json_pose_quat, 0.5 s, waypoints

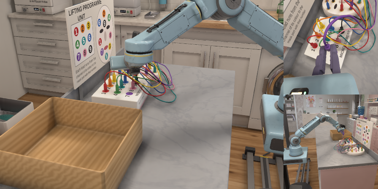R 677 191 171, 40 -71 -58, -87 -49 0, 11. Base. Camera 342 1142 554, 26 -86 -44, -96 -29 0
{"arm": {"position": [0.677, 0.191, 0.171], "rotation": [0.232, 0.766, -0.449, 0.398], "gripper": 0.011}, "base": [0.000, 0.000, 0.000]}

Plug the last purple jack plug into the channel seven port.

{"arm": {"position": [0.677, 0.189, 0.104], "rotation": [0.235, 0.766, -0.447, 0.399], "gripper": 0.000}}
